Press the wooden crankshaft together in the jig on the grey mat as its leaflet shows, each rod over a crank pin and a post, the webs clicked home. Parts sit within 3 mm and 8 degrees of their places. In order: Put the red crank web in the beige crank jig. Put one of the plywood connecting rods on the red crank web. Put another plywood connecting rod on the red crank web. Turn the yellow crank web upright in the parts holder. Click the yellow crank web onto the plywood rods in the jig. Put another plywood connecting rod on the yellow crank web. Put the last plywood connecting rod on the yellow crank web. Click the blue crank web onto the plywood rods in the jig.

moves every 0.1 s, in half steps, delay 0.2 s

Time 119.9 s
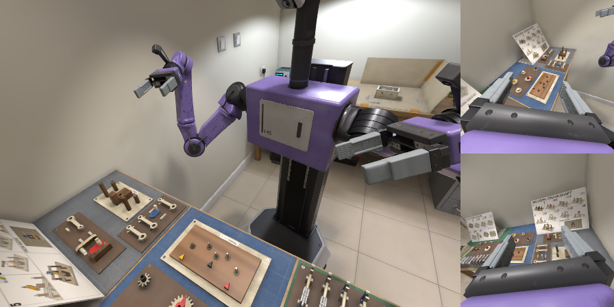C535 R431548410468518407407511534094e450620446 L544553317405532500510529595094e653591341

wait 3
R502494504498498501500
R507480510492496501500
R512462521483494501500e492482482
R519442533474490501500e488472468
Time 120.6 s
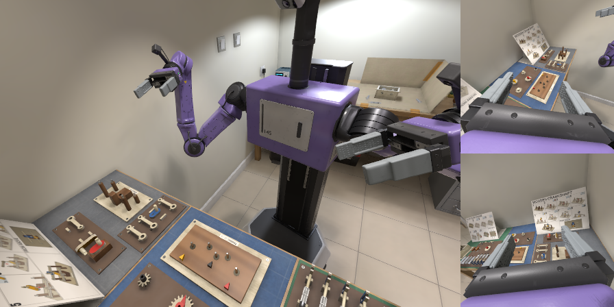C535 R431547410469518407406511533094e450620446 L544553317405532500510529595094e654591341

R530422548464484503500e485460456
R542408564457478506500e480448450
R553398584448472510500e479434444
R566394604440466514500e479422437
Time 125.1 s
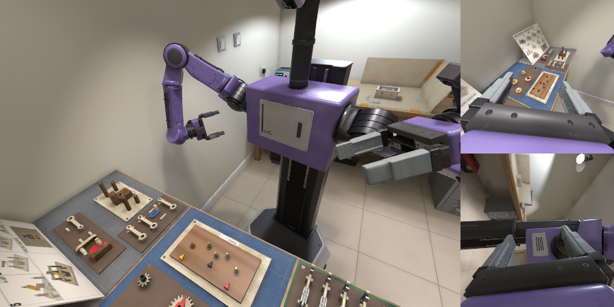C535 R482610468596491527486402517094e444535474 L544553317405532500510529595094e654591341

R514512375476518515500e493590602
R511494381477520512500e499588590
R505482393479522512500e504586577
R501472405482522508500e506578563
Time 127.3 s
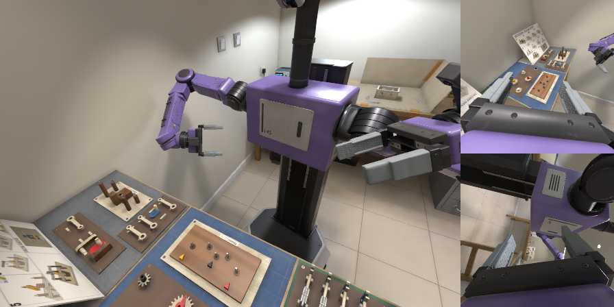C535 R484603423600507494509408537094e443563500 L544553317405532500510529595094e654591341

R478452387521550488500e496498491
R469446376524556485500e496502495
R459442369527560481500e495502494
R450438363527564477500e494502492
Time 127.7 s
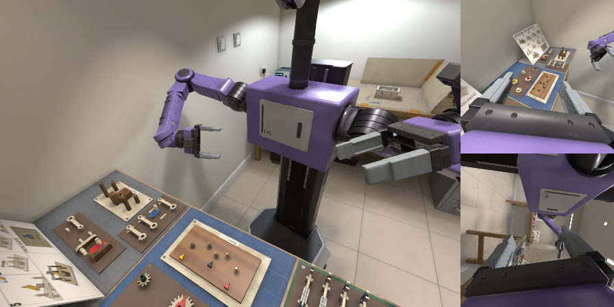C535 R482596406596504472512404525094e442563499 L544553317405532500510529595094e654591341

R438434361528568474500e494498487
R425432361528572470500e494500487
R414430366528574465500e494504492
R404432374529576461500e493506490
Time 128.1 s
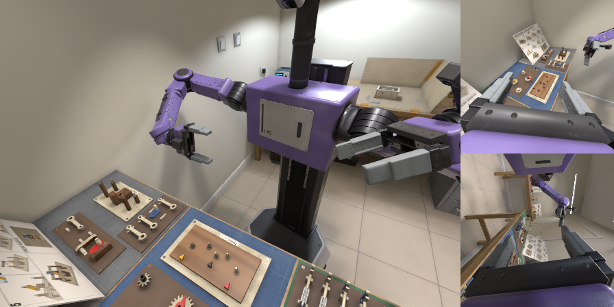C535 R474586384581500441505400506094e440562496 L544553317405532500510529595094e654591341

R395434387528576455500e493506490
R387438399528576450500e492506488
R383444414527576447500e493504484
R383450430528576444500e493502484
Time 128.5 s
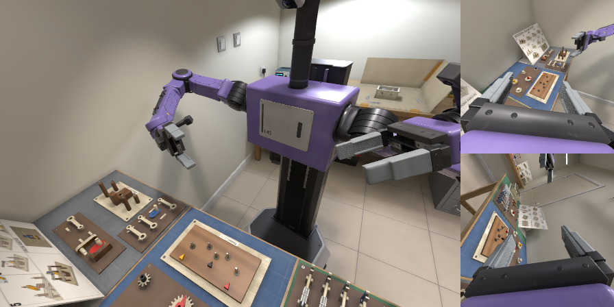C535 R459576364551498414483402492094e439562493 L544553317405532500510529595094e654591341

R385460448526574440500
R389468467525572438500
R396480483524570437500
R405488499523566435500e493510484
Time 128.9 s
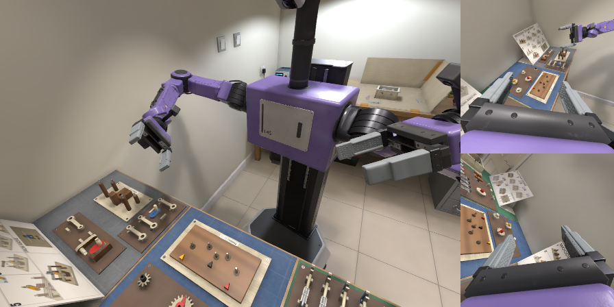C535 R440568352512502401449414492094e438562490 L544553317405532500510529595094e654591341

R418496513523564435500e492512488
R430504525522560436500e494508487
R445514533522558436500e494506487
R456518539521554438500e494506487
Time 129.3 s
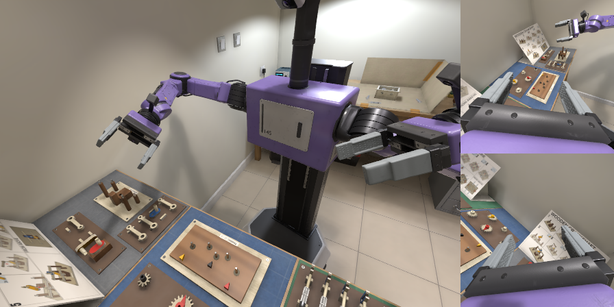C535 R425566352479517404422438506094e436564488 L544553317405532500510529595094e654591341

R471522544520550441500e493510485
R481524546519544444500e494510487
R493526547518540448500e495508489
R499524547516536451500e496510491
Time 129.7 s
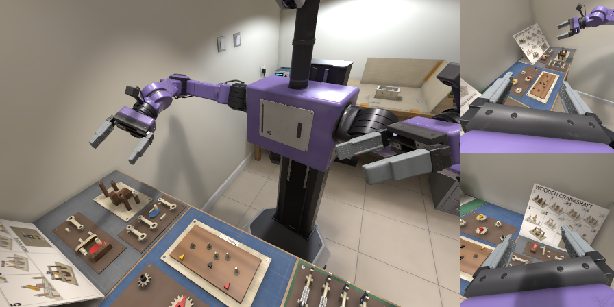C535 R418569358462538416409466526094e436565486 L544553317405532500510529595094e654591341

R507522545515532456500e496510491
R509520540513528461500e497506493
R512516536514522467500e497506493
R511514530510518474500
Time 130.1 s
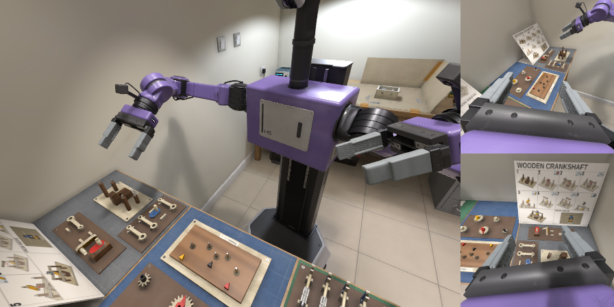C535 R418573365459555428410488542094e435567485 L544553317405532500510529595094e654591341

R511510524509514481500
R507506516507510486500
R504502509
hold
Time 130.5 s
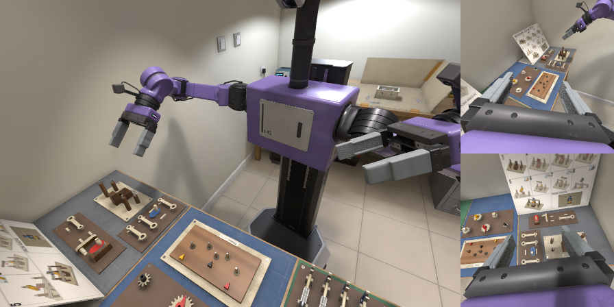C535 R420575370461565435414498550094e435567485 L544553317405532500510529595094e654591341

hold
hold
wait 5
R500484500
R498472495
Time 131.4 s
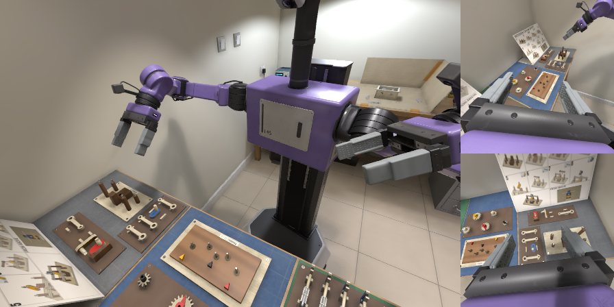C535 R420575371462567437414500552094e435567484 L544553317405532500510529595094e654591341

R487480471496500502500
R472506442493500503460
R460538419491500504460e485518447
R452558407489500505473e485530437
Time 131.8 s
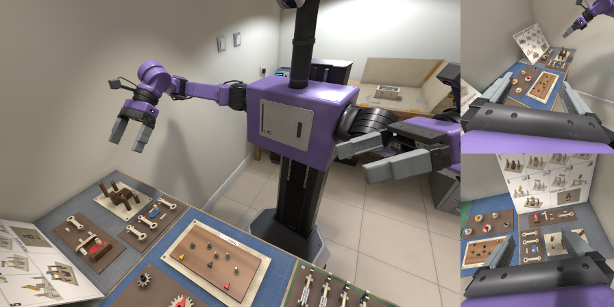C535 R419572367461566436414500552073e434566481 L544553317405532500510530595094e654591341

R454572407490500507500e487536436
R456578410488502508500e490536443
R457582414488500508500e493536444
R459586418488500508500e496538447
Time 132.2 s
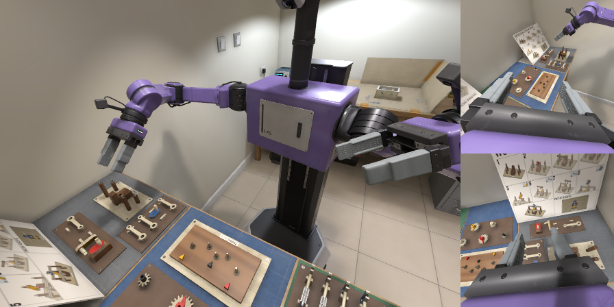C535 R411582352459561432414500552054e431570471 L544553317405532500510529595094e654591341

R461592423489500505500e499544448
R464598429491500504500
R470602439491500504500
R475602450494500505500
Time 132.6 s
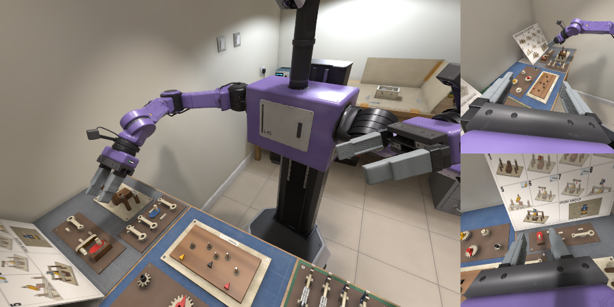C535 R404597339457556429414501552046e431577462 L544553317405532500510529595094e654591340

R483590468
R489572481
R496544491
hold
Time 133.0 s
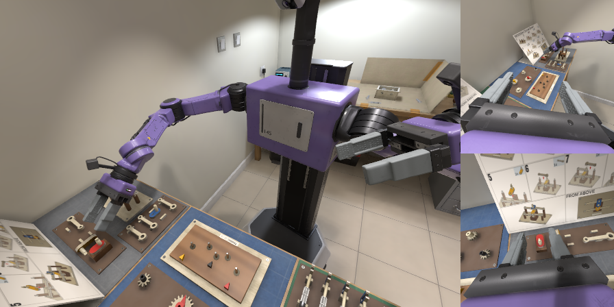C535 R401611333456553428414500552046e432583456 L544553316405532500510529595094e654591341

R500506500
hold
hold
hold
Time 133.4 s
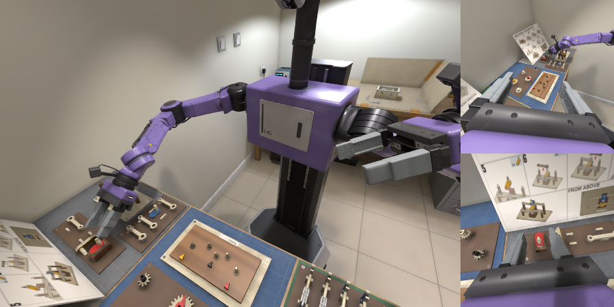C535 R401614332456553427414500552046e432584456 L544553317405532500510529595094e654591341

R494518492
R490536483
R488548477
R488546477
R490534483
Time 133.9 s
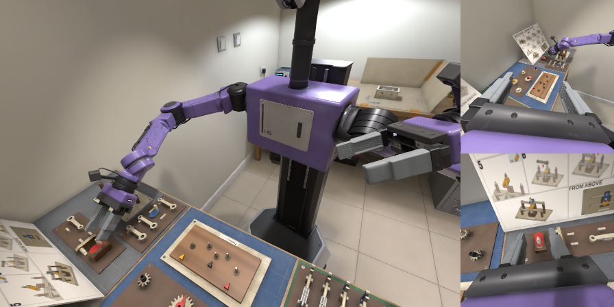C535 R400619330456553428414500552046e432586453 L544553317405532500510529595094e654591341

R492526488
hold
hold
hold
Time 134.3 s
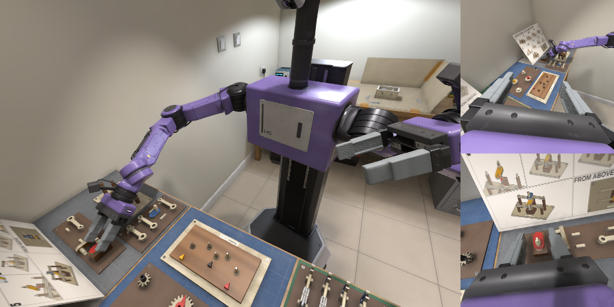C535 R398624328456553428414500552046e433588450 L544553317405532500510529595094e654591341

R500500500498500501460
R500500500498500501460
R500500500500500500472
hold
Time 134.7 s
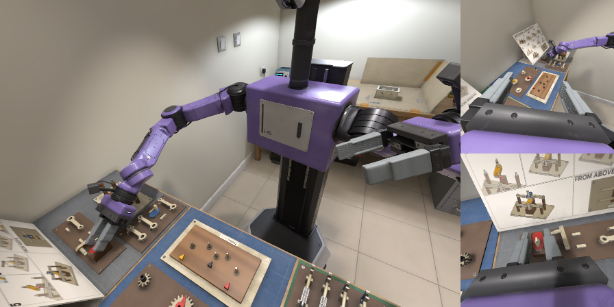C535 R398624327456553427414500552021e433588451 L544553317405532500510529595094e654591341

hold
hold
R500486500
R500474500
R500462500
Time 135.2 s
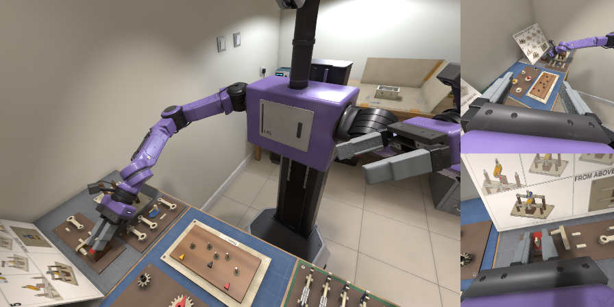C535 R398624327456553427414500552021e433588450 L544553317405532500510529595094e654591341

R501454502e497486503
R500434504e496480506
R498410514
R496394530
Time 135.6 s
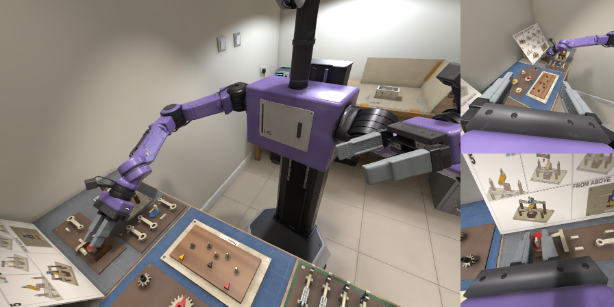C535 R398618328456553427414500552021e433586451 L544553317405532500510529595094e654591341

R495390553
R492400576
R490414594
R488438610
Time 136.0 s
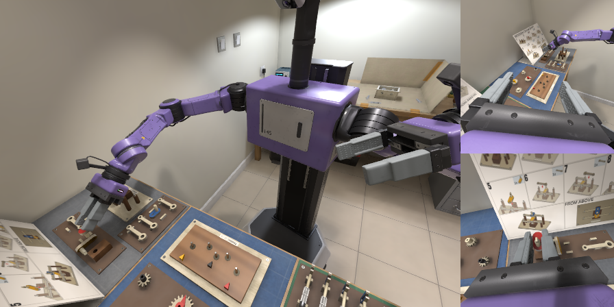C535 R398601333456553427415500552021e431578458 L544553316405532500510529595094e654591341

R486458620
R486484627
R485506629
R487534624
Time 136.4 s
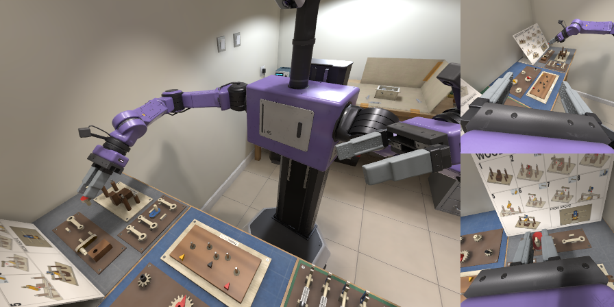C535 R396591350456553427415500552021e432575475 L544553317405532500510529595094e654591341

R488556615
R489582597
R491598578499502498500
R495600553
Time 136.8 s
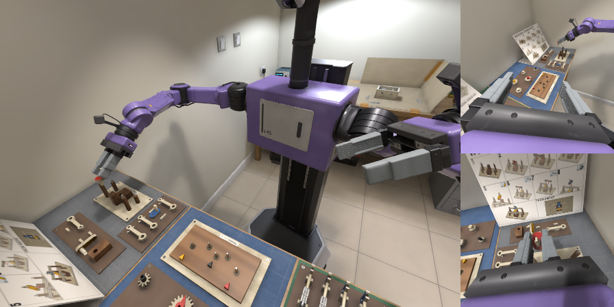C535 R394596370456553427414500552021e438575493 L544553317405532500510529595094e654591341

R497590532
R499568513
R500546504
R501526502
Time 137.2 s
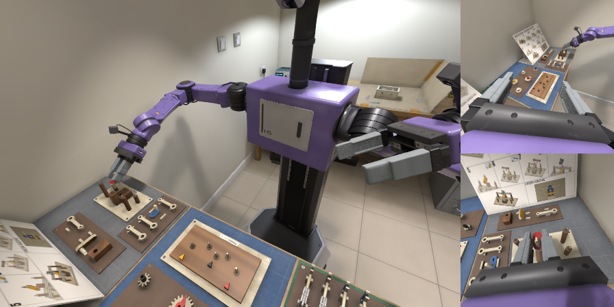C535 R393611379456553427415501552021e441576499 L544553317405532500510529595094e654591341

hold
hold
hold
R500500500
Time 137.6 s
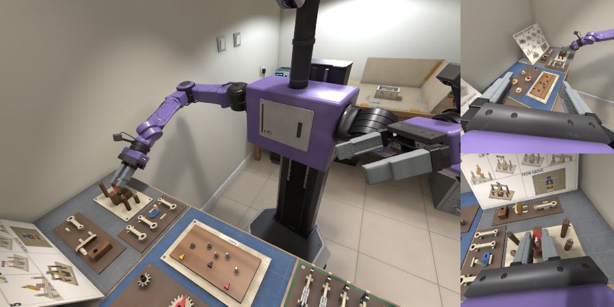C535 R393616379456553428415501553021e441577499 L544553317405532500510529595094e654591341

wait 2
R499502498
R497504499
R497508499
R500512500
R500514500
R502516499
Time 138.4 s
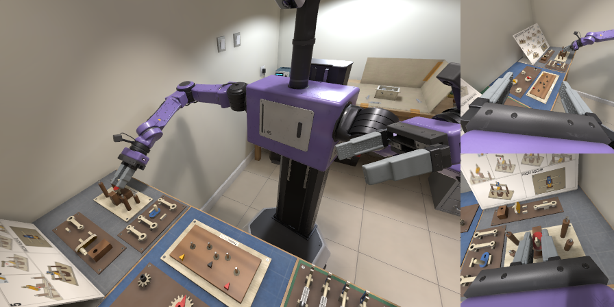C535 R393617379456553428415501553021e441577499 L544553317405532500510529595094e654591341

hold
hold
hold
hold
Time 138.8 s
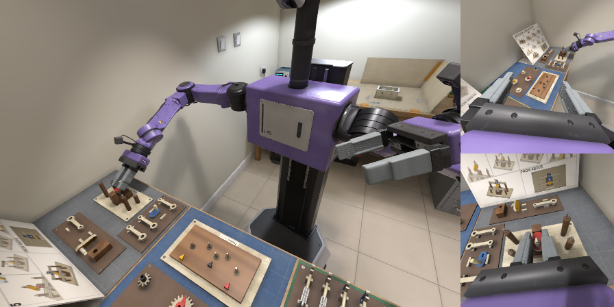C535 R393619379456553428415501553021e441577498 L544553317405532500510529595094e654591341

R500508500
R500516500
R500522500
R500520500500500500512
hold
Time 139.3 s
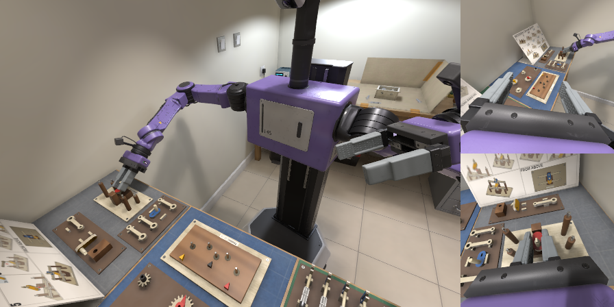C535 R393621379456553428415501553021e441578498 L544553317405532500510529595094e654591341

hold
hold
hold
hold
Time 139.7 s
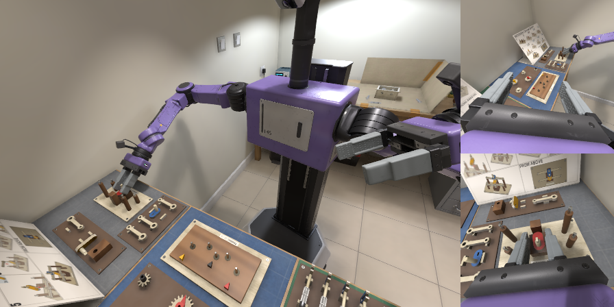C535 R393623379456553428415501553033e440578498 L544553317405532500510529595094e654591341

R498484501
R498464501
R493432494
R487410486503500501540
R469404466506500499540e482498460
R450416446512500497540
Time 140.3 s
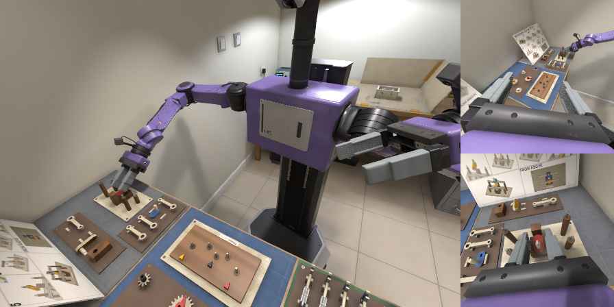C535 R392616379456553428415501553038e440577498 L544553317405532500510529595094e654591341

R431446428515502493500
R419476418516502493500
R415508413516502493500
R416534415515502495500
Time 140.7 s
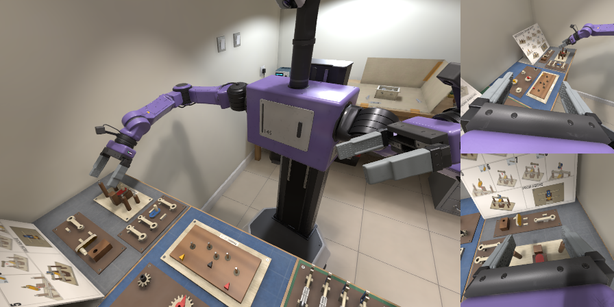C535 R384604370457558431415499553094e434577485 L544553317405532500510529595094e654591341

R425558424514504496500
R437576436512504497500
R454578457
R473566475504502500500
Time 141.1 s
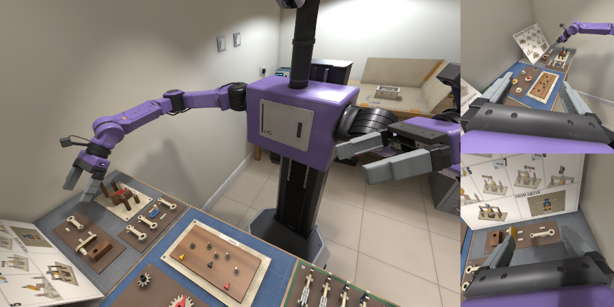C535 R371609357458566437416498553094e431578464 L544553317405532500510529595094e654591341

R487544490
hold
hold
hold
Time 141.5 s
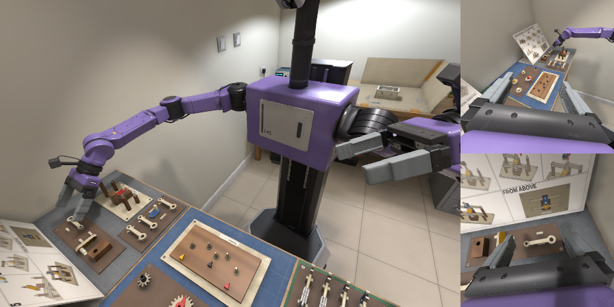C535 R366619352458568439416497554094e431581458 L544553317405532500510529595094e654591341

hold
R501520502504498498500
R500538500505498496500
R498546496
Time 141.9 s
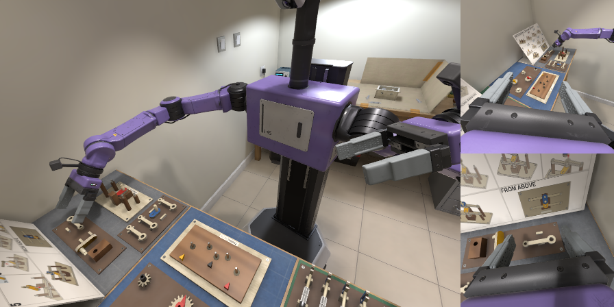C535 R366620352458568439416497554094e431581458 L544553317405532500510529595094e654591341

R494540492
R493528490
R494520492
hold
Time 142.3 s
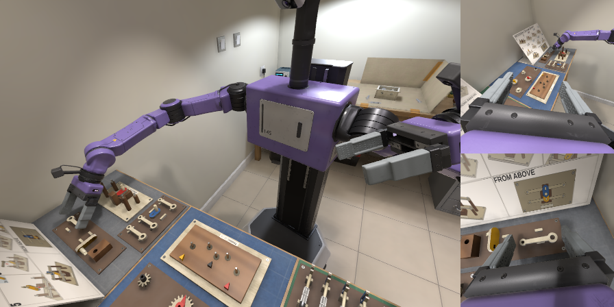C535 R365627351460570440416497553094e432583455 L544553317405532500510529595094e654591341

hold
hold
R498500501500500500460
R498500501500500500460
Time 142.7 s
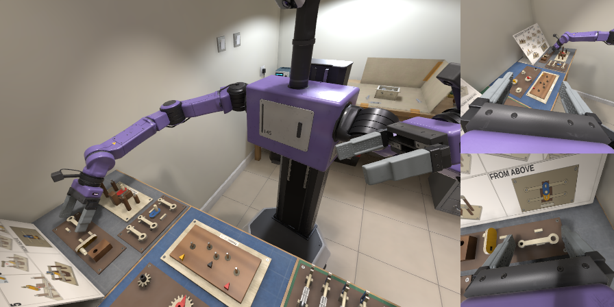C535 R365628350460570440416497554094e432583454 L544553317405532500510529595094e654591341

R500500500500500500460
R500500500500500500490
R500500500500500500490
R500500500500500500490
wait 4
R500488500
R501472502
R511442510
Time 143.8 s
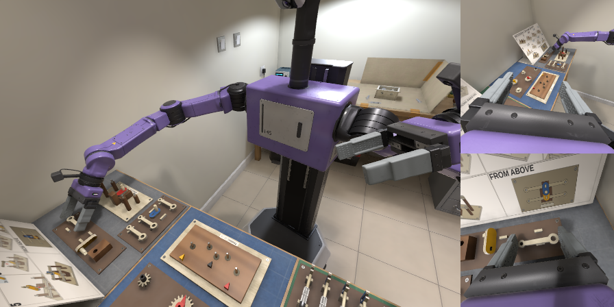C535 R365628350460570440416497553081e432583454 L544553317405532500510529595094e654591341

R527420521502500499500
R552410538503498497500e494466566
R575416556504498494500e496468585
R595436571506498493500e504474601
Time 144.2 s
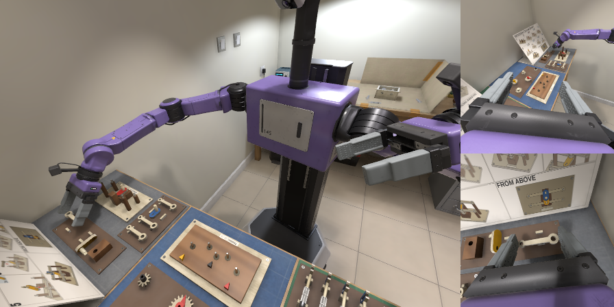C535 R367619352460570440416497554081e431579459 L544553316405532500510529595094e654591341

R606454580507500492500e511476607
R614476585507500492500e517482606
R614494585507500492500e523490599
R601516575506500493500
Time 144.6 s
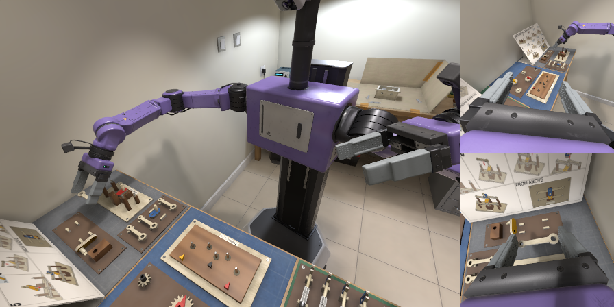C535 R382608363462572442415498553081e432575476 L544553317405532500510529595094e653591340

R582532560506498493500
R552540538
R528538518
R510528507
